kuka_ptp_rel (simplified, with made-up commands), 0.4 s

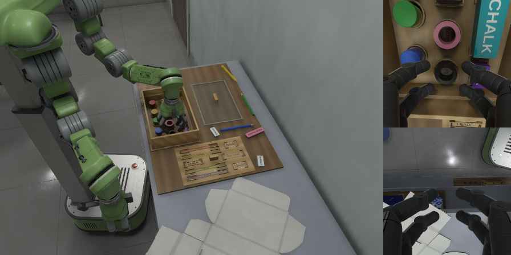R joints 56 -21 90 48 108 162 -53, 304 -529 135, 0 0 -100, -26 97 0, 23, tips 18 -20 146, 18 20 147, -18 20 147, -18 -20 146. L joints -38 -6 70 45 127 141 -1, 427 -86 66, -3 -1 -100, 96 27 -4, 41, tips 19 26 146, 18 -31 147, -18 -26 146, -18 26 146. Torso joints 676. Base. Camera 527 -892 964, -2 67 -74, 100 2 0

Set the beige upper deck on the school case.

R: PTP_REL {A1 -12.44, A2 1.20, A3 -2.07, A4 1.65, A5 -3.01, A6 3.24, A7 9.41}
R: GRIP(23.0)
L: PTP_REL {A1 9.18, A2 -12.63, A3 15.71, A4 -0.04, A5 -6.29, A6 7.16, A7 -15.03}
L: GRIP(36.7)
L: SET_index({index_x 0.0, index_y 1.6, index_z 0.3})
